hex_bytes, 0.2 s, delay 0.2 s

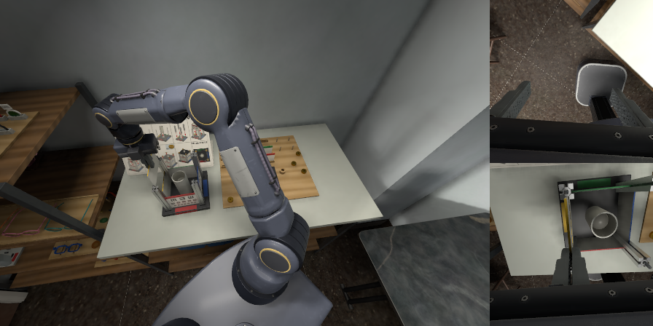R -333 514 395, 0 100 0, 98 0 19, 2. L -547 429 36, 0 100 0, 74 0 67, 110. Base. Head -42 52. Camera 1602, 0 79 62, 100 0 0

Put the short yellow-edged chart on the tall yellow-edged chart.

8017FE809800800800FFF800800800800800800000800800800800800
